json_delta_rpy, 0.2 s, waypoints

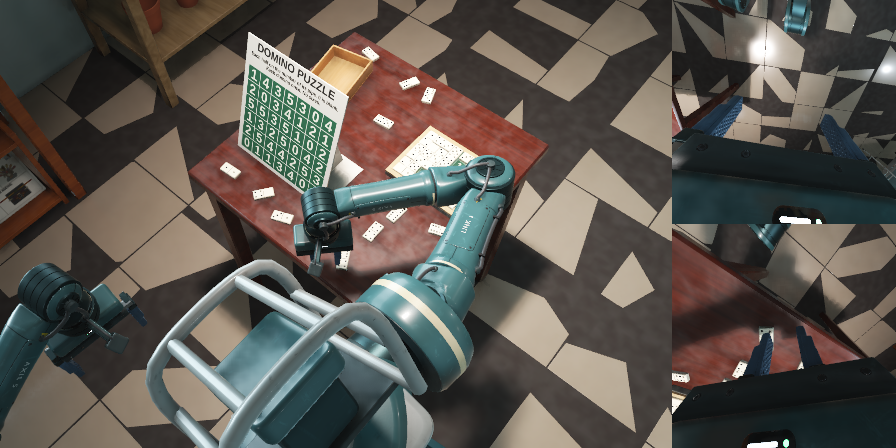R 333 -281 772, 1 -1 -100, 62 79 0, 34. L 394 131 961, 0 0 -100, 0 100 0, 110. Base. Camera -119 55 1879, 39 -32 -86, -69 -72 -4

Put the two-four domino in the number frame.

{"right": {"position": {"x": 0.7, "y": 0.2, "z": -0.4}, "rotation": {"roll": 0.0, "pitch": 0.1, "yaw": 0.0}}, "left": {"position": {"x": 1.0, "y": 0.3, "z": -0.7}, "rotation": {"roll": 0.0, "pitch": 0.1, "yaw": 0.0}}, "base": {"forward": 19.4, "left": 12.8, "turn_left": -2.5}}
